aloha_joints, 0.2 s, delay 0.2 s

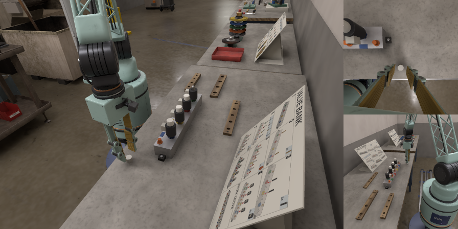R joints 145 29 124 0 27 -48, -466 -345 58, 0 0 -100, -99 13 0, 44. Torso joints 37. Base. Camera -866 -736 582, 72 36 -59, 40 -91 -7
[2.537, 0.499, 2.172, 0.008, 0.469, -0.839, 0.25, 0.037, 0.000, 0.000, 0.000]

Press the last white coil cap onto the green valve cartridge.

[2.535, 0.520, 2.182, 0.002, 0.434, -0.832, 0.25, 0.037, 0.000, 0.000, 0.000]
